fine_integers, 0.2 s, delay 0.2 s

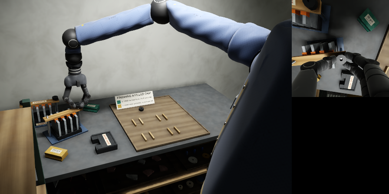R 940 -218 998, 0 0 -100, -50 -87 0, 18, tips 0 -21 176, 15 21 178, -15 18 177. Camera 97 611 1654, 41 -78 -46, -87 -49 5
94032,-21782,99830,-30312,8108,-34,1844,0,-2131,17640,1517,2143,17784,-1517,1784,17668

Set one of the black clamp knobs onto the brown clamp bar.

94314,-22112,99649,-24430,19694,16,324,0,-613,17092,1517,722,17299,-1517,1051,17457
